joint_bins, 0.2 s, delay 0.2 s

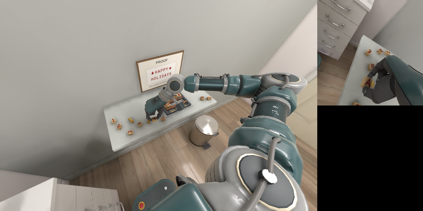R joints 85 76 -95 123 105 -51 -38, 400 -172 912, 0 -1 -100, 24 97 -1, 10, tips 15 30 124, 16 65 125, 7 44 69, -10 40 62, -21 40 56. Torso joints 666. Camera 120 -42 1383, 56 -31 -77, -49 -87 0

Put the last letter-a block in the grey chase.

125 140 131 129 78 130 213 0 128 128 128 128 128 128 128 128 126 128 128 127 128 128 127 128
